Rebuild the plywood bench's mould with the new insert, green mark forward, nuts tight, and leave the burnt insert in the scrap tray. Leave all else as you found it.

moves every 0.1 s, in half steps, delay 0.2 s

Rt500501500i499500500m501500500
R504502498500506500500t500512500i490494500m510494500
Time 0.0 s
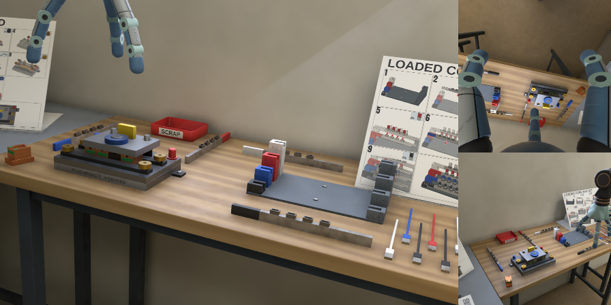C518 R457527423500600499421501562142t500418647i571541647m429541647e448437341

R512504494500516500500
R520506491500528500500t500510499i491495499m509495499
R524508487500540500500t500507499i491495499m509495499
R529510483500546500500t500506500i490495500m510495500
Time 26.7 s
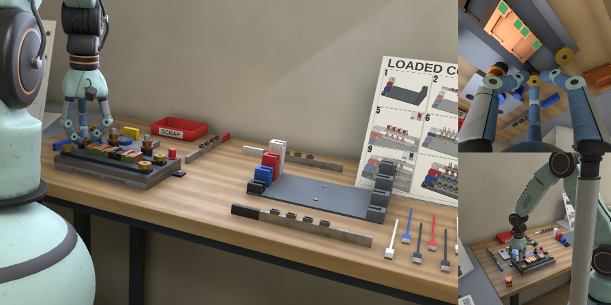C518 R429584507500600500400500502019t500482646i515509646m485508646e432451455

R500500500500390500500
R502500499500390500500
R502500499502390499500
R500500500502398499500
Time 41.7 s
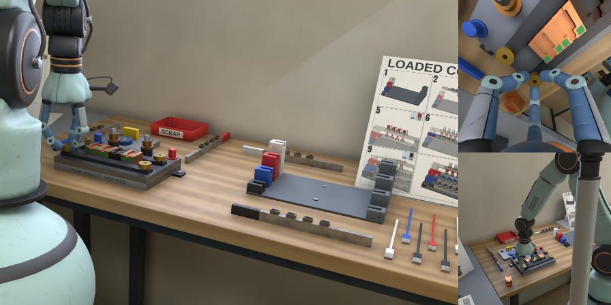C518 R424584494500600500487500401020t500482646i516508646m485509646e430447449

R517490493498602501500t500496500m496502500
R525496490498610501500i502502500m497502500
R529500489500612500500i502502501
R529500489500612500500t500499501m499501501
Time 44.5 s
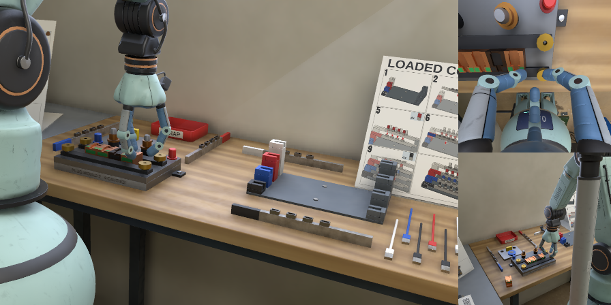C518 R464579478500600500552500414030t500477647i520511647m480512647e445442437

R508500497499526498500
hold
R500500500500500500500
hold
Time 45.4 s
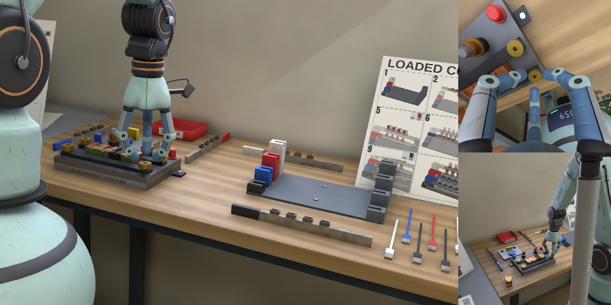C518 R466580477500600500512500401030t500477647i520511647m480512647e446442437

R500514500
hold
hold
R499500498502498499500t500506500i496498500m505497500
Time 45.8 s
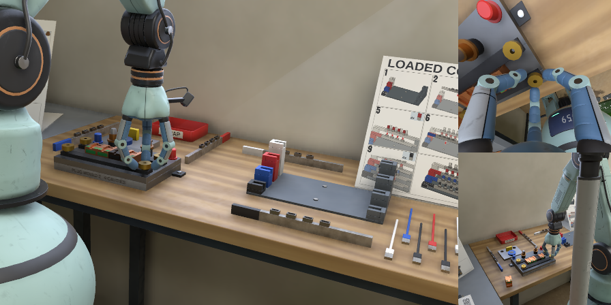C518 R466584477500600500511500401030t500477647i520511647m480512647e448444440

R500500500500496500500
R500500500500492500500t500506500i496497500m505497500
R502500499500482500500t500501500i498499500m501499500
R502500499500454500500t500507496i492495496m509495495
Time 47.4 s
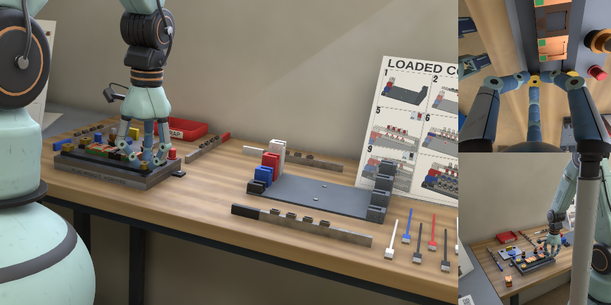C518 R466584476500600500579500561019t500483646i515509646m484508646e448444440

R501500502502388499500
R501500502499388498500
R501500502499388498500
R501500502500388500500
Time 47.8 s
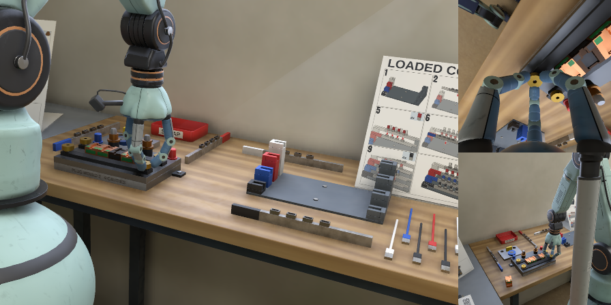C518 R466584476500600500507500600018t500483646i515509646m485509646e448444440

R500500500502388499500
R498500501502386499500
R498500501499388498500
R500500500499390498500
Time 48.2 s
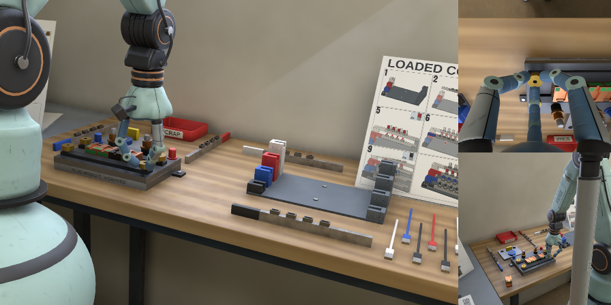C518 R466584476500600501430499572018t500483646i515509646m485509646e448444440

R498500501500390500500
R498500501500388500500
R500500500499386498500
R500500500501388497500
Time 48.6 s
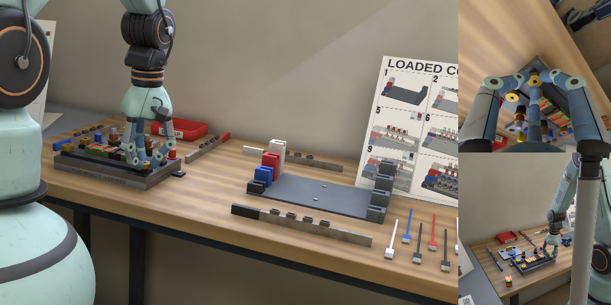C518 R466584476500600500400500497018t500483646i515509646m485509646e448444440

R500500500500398500500
R499500498500434500500
R499500498500478500500
R500500500500496500500t500513494i485491492m518491490
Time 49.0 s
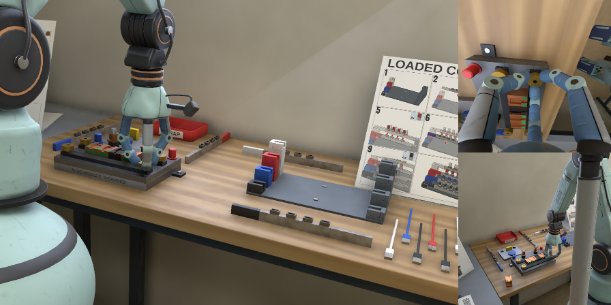C518 R466584477500600500431500427018t500484646i515509646m485509646e448444440

Rt500511495i488492494m515493492
hold
Rt500509496i491494495m511494494
R499496498500504500500t500503499i497498499m504498499
R499492498501516502500t500499500i501500500m499500500
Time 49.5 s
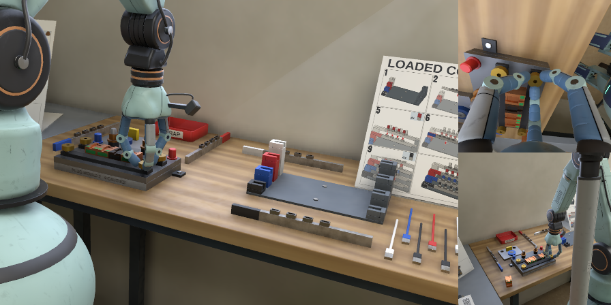C518 R466584477500600500435500424019t500483646i516509646m485509646e448444440

R500488500501554502500t500497500i502502500m498502500
R500486500500596500500t500497499i503502499m497502499
R500492500500614500500t500497500
R500498500501618502500t500497500i501501500
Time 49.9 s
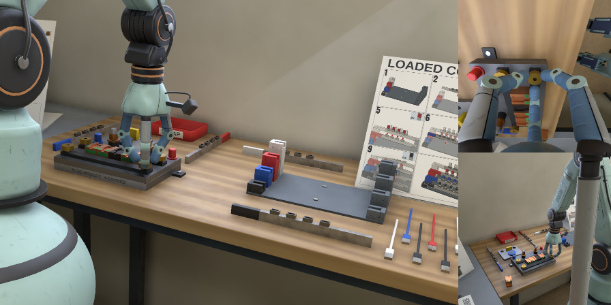C518 R466582476500600501416500446024t500481647i517510646m483510647e447443439

R500500500499616503500i501501501
R500500500498618501500
R500500500500618500500m499500500
R500500500501618502500
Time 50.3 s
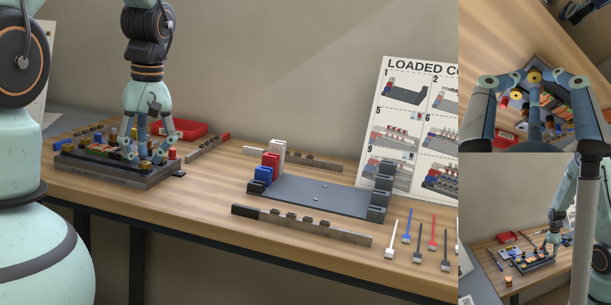C518 R466581476500600501405500531029t500477647i520512646m481511646e447443438

R500500500501616502500
R500500500499618503500
R500500500499620503500
R500500500498620501500
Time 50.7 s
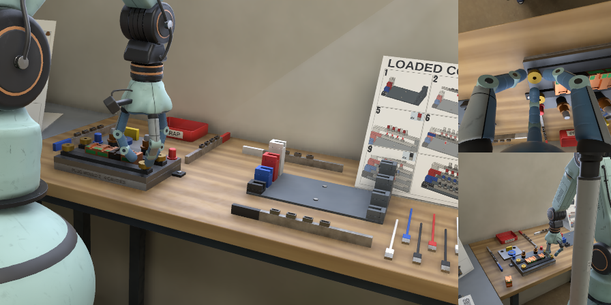C518 R466581476500600501463499593030t500477647i520512647m480511646e447443438

R500500500500616500500
R500500500501616502500
R500500500501618502500
R500500500501616502500
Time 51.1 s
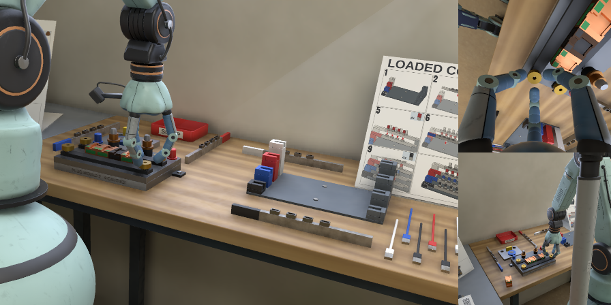C518 R466581476500600500550499587030t500477647i520512647m480511646e447443438

R500500500501618502500
R500500500499618503500
R500500500498616501500
R500500500500618500500
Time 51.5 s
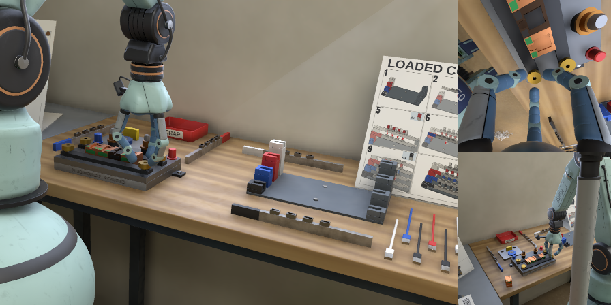C518 R466581476500600501599500516030t500477647i520512647m480511646e447443438

R500500500500616500500
R500500500501618502500
R500502500501618502500
R500506500501620502500
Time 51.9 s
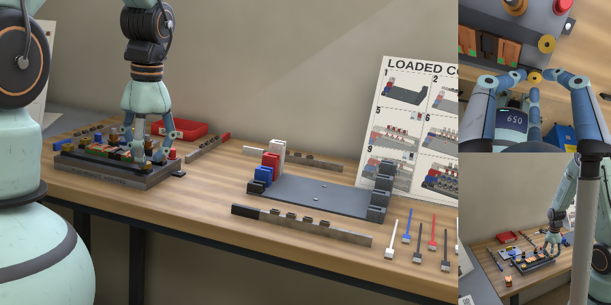C518 R466581476500600500576500435030t500477647i520512647m480511646e447443438

R500512500498618501500
R500514500498608501500
R500508500500566500500
R500502500500526500500
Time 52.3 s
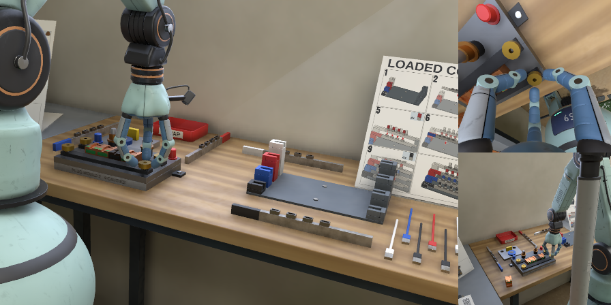C518 R466583476500600500497500400030t500477647i520512647m480511646e447443439

R500500500500504500500
hold
Rt500505500i496497500m504498500
R500500500500498500500
R498500501500494500500t500505500i495497500
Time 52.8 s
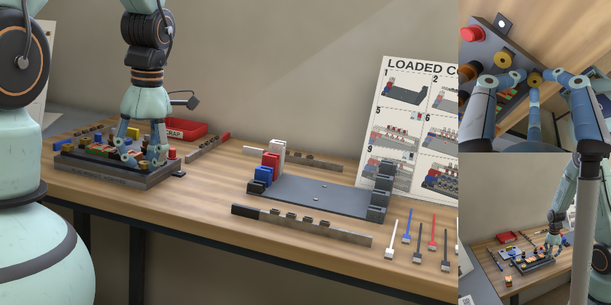C518 R466584476500600500477500403030t500477647i520512647m480511646e448444440

R498502501500490500500t500505500i495497500m504498500
R500502500500484500500t500503499i496498498m503498499
R500500500500456500500t500508496i488493493m510494495
R500500500500426500500t500514492i481489488m518490489
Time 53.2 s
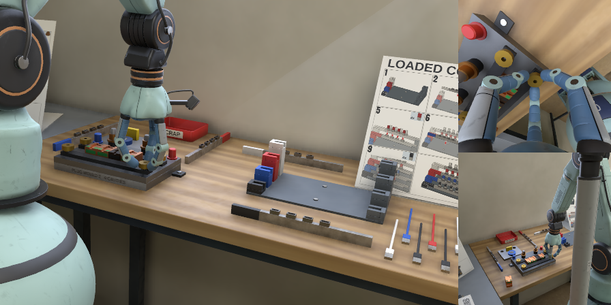C518 R466584477500600500481500402022t500482647i517510648m483510647e448444440

R500500500502404499500
R500500500501394497500t500515492i481487488m520490489
R500500500499390498500t500514493
R500500500500388500500m520491489
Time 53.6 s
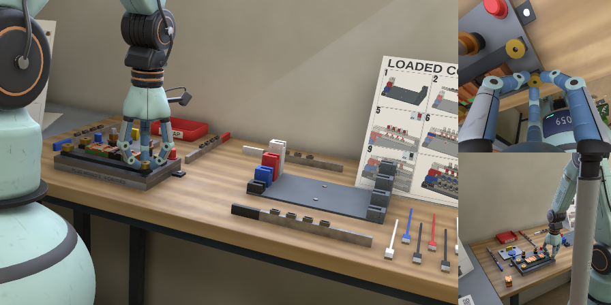C518 R466584477500600501530501405019t500484646i514510646m484508646e448444440

R500498500500390500500i482487488
R500498500502390499500
R500500500502390499500
R501500502499390498500
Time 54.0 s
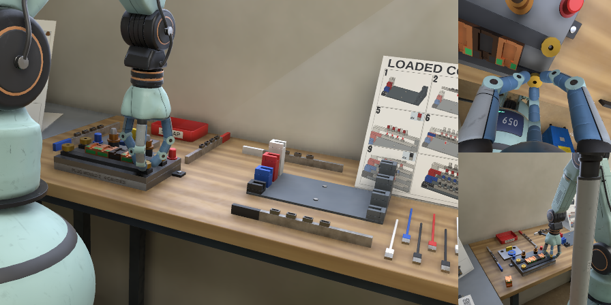C518 R466584477500600500590500457019t500483646i515509646m484508646e448444440

R501500502499390498500
R501500502500388500500
R501500502502390499500
R501500502502390499500
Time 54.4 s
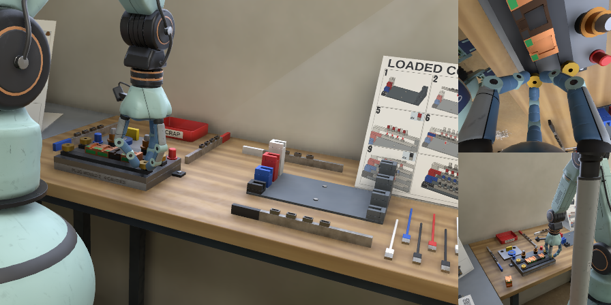C518 R466584476500600500593500538018t500483646i514509646m484508646e448444440

R501500502501390497500
R501500502499390498500
R501500502499388498500m520492489
R501500502500388500500
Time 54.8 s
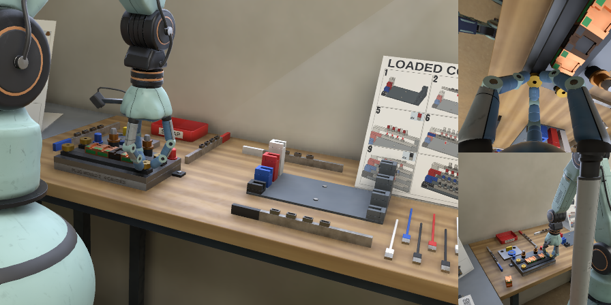C518 R466584476500600501535499594018t500483646i515509646m485508646e448444440

R499500503502392499500
R499500503502390499500
R499500503499390498500
R501500502499392498500
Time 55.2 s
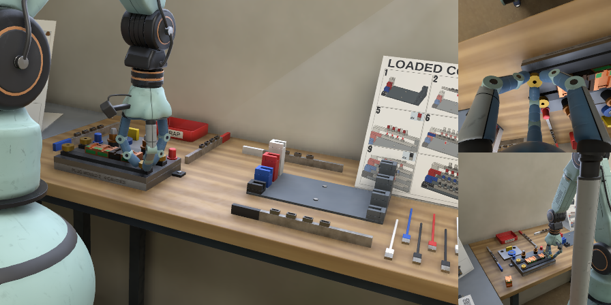C518 R466584476500600501454499589018t500483646i515508646m485508646e448444440

R500500500502390499500
R498500501502388499500
R498500501499390498500
R500500500499392498500
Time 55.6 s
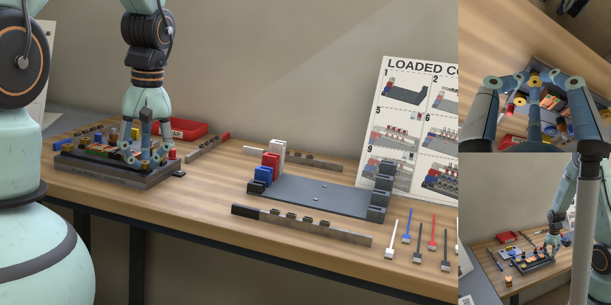C518 R466584476500600501404500527018t500483646i515508646m485509646e448444440

R500500500500390500500
R500500500502398499500
R500500500502436499500
R500500500500476500500
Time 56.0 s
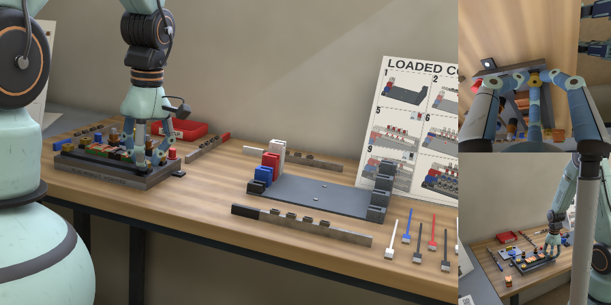C518 R466584476500600500415500447018t500483646i515508646m485509646e448444440

Rt500513494i484489491m515493492
Rt500510495i487491493m512494494
Rt500508496i490493495m510496495
R500496500500504500500t500503499i496498499m504498499
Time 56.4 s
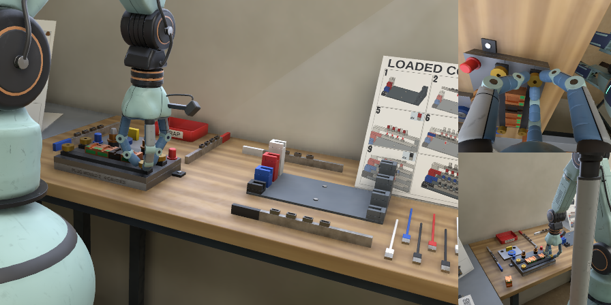C518 R466584476500600501434500425019t500483646i516508646m485509646e448444440

R500492500500516500500t500499500i501500500m499500500
R500488500500554500500t500497500i502501500m498501500
R500486500498596501500t500497499i502501499m498501499
R498492501498614501500
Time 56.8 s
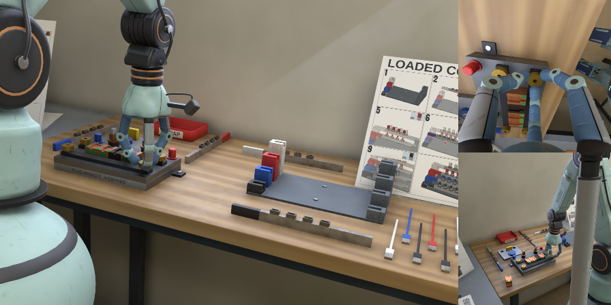C518 R466583477500600501426500433022t500481646i517509647m483510647e448444440

R499498503500616500500t500498500i502502500m498501500
R500500500500616500500
R500500500501618502500t500499501m498501501
R500500500501618502500t500499501
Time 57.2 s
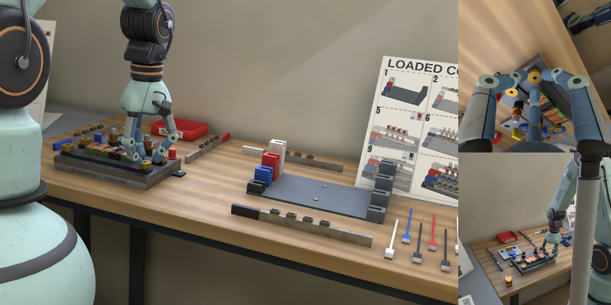C518 R466582477500600500401500510027t500479646i519510646m482511646e447443438

R500500500500620500500
R500500500498618501500
R500500500499618503500
R500500500501618502500
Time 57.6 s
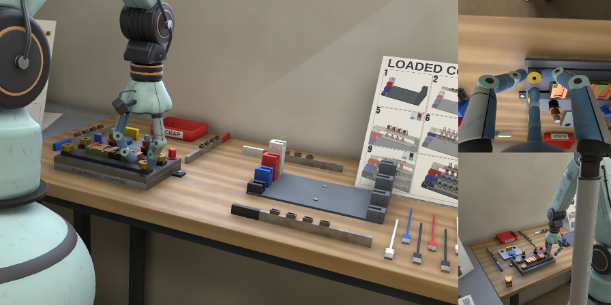C518 R466582477501600500445500583029t500477647i520511646m480511647e447443438

R500500500500618500500
R500500500500618500500
R500500500501618502500
R500500500501618502500
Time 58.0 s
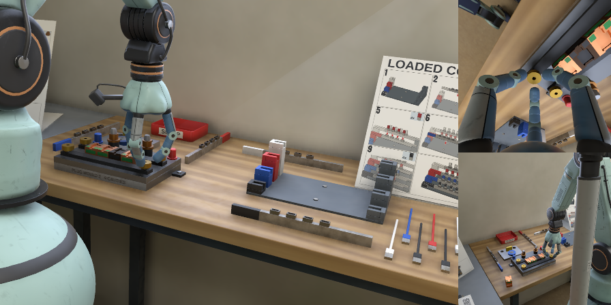C518 R466582477500600500530500595029t500477647i520511646m480511647e447443438

R500500500500620500500
R500500500500618500500
R500500500501620502500
R500500500501616502500
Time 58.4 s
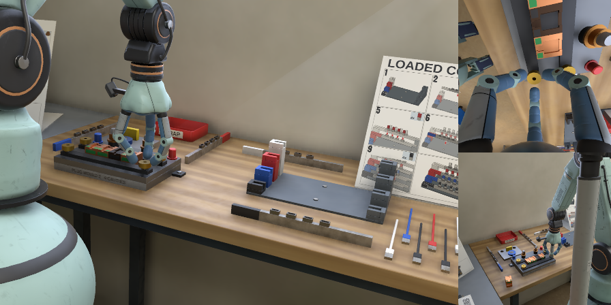C518 R466582477500600500593500536029t500477647i520511646m480511647e447443438

R500500500500616500500
R500500500500618500500
R500500500501616502500
R500504500501618502500
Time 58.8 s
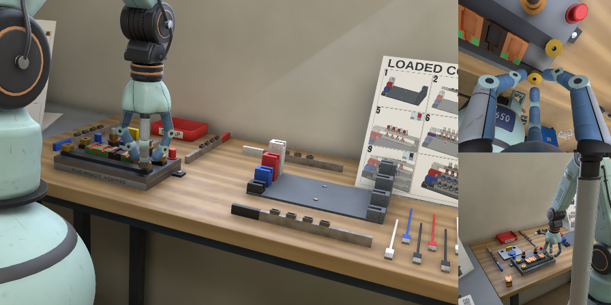C518 R466582477500600500587500451029t500477647i520511646m480511647e447443438

R500506500500618500500
R500510500498618501500
R500514500500610500500
R500510500500568500500
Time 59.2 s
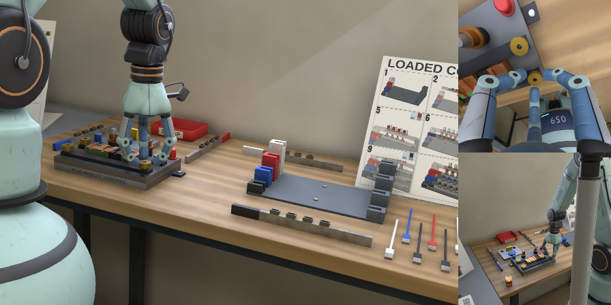C518 R466582477500600500516500401029t500477647i520511646m480511647e447443439

hold
hold
hold
R500500500500498500500t500506500i496498500m504498500
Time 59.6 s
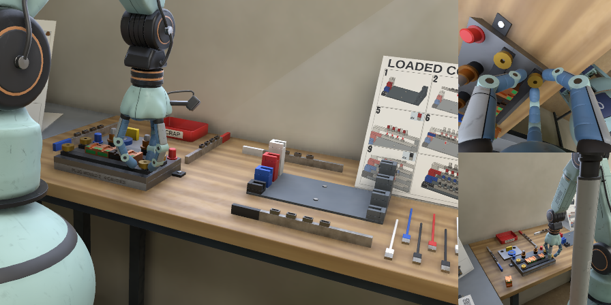C518 R466584477500600500475500403029t500477647i520511646m480511647e448444440

R500498500500496500500
R500498500500492500500t500506500i496498500m504497500
R500500500500482500500t500501500i499500500m505497500
R500500500500456500500t500504498i496498498m504498498
R500500500500426500500t500510495i488493494m511494494
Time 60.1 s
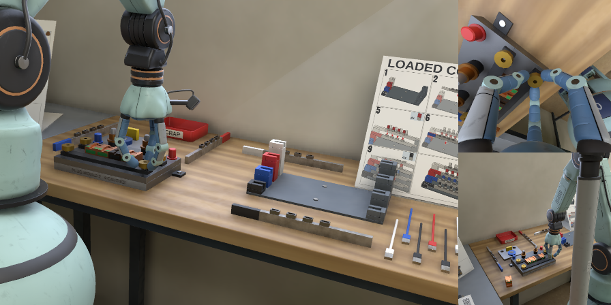C518 R466584477500600500478500402022t500482647i517510647m483510647e448444440

R502500499500404500500t500513494i485490492m515493492
R502500499502394499500t500514494i484489491m517492491
R500498500502390499500t500515493i484488490m519492490
R500498500499388498500t500516492i482487489m521491488
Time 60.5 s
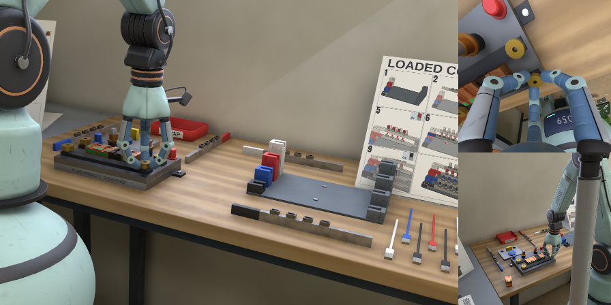C518 R466584477500600500528500404019t500483647i515510646m484508646e448444440

R500498500499388498500
R501498502500388500500
R503498501500390500500
R503498501500392500500
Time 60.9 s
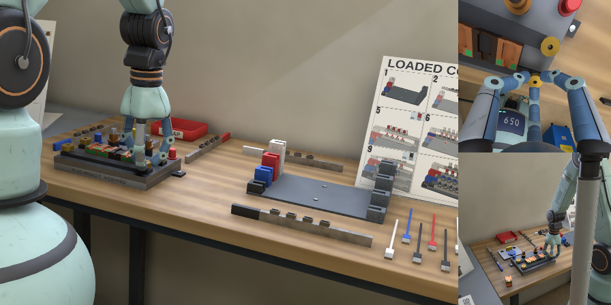C518 R466584476500600500590500456019t500484647i515509646m485508646e448444440

R501498502500390500500
R501498502502388499500
R501498502502388499500
R501498502499390498500
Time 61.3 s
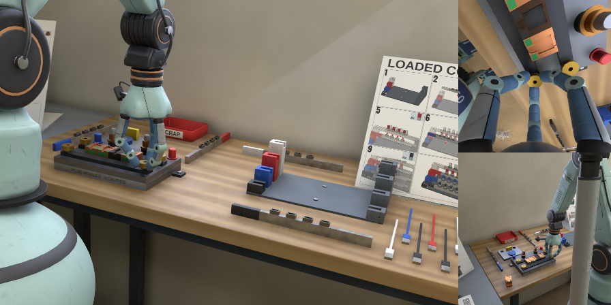C518 R466584476500600500593500536018t500484647i515509646m485508646e448444440

R501498502499390498500
R501498502500390500500
R501498502500390500500
R499498503500390500500
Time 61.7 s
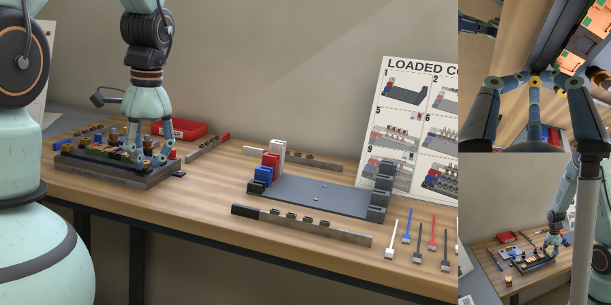C518 R466584476500600500535500594018t500483647i515509646m485508646e448444440

R499498503502390499500
R499498503502392499500
R499498503499390498500
R499498503499388498500
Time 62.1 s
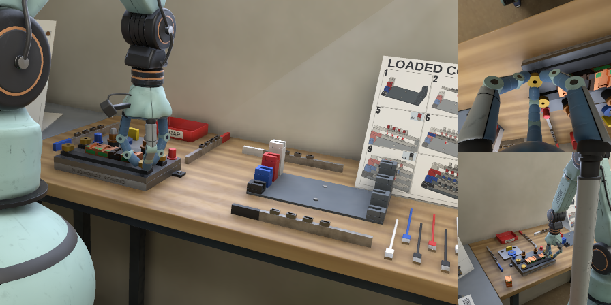C518 R466584476500600500454500589018t500483647i515509646m485508646e448444440

R498498501500388500500i482487488
R500498500502388499500
R500498500502390499500
R498498501500390500500
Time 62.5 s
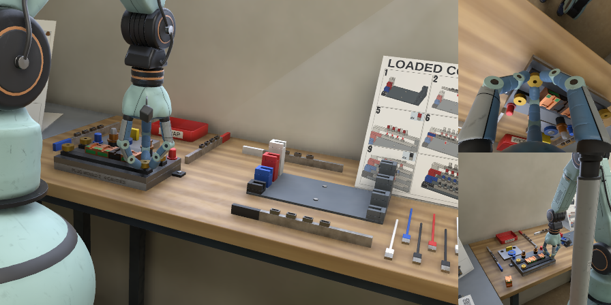C518 R466584476500600500403500526018t500483647i516508646m485508646e448444440

R500498500499390498500
R500498500499396498500
R500498500500436500500
hold
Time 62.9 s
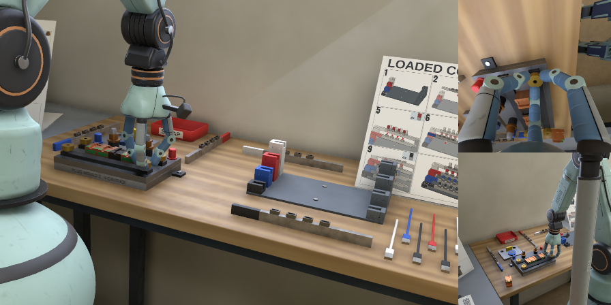C518 R466584477500600500416500446018t500484647i516508646m485509646e448444440

hold
hold
R500494500500504500500t500508496i490494495m510495495
R500490500500514500500t500501500i499500500m501500500
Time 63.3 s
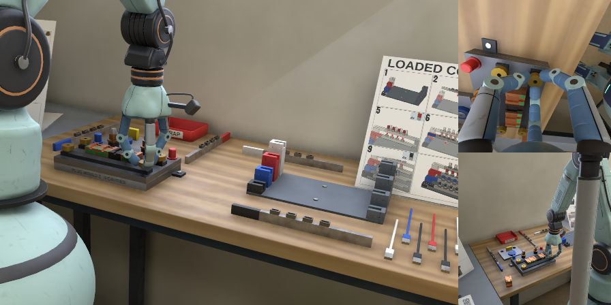C518 R466584477500600500434500425018t500484647i516508646m485509646e448444440

R500486500500554500500t500498500i502501500m498501500
R500484500500596500500t500496500i503502500m497501500
R499490498501614502500t500496499i503502499m496501499
R500498500501616502500t500496500i502502500
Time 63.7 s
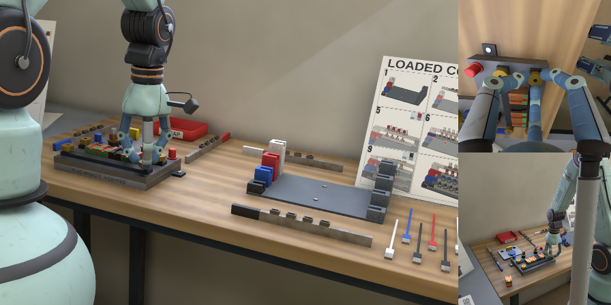C518 R466582477500600500421500438022t500482647i518509647m484510647e447443439

R500500500500616500500m498501500
R500500500498616501500
R500500500499616503500
R500500500500618500500
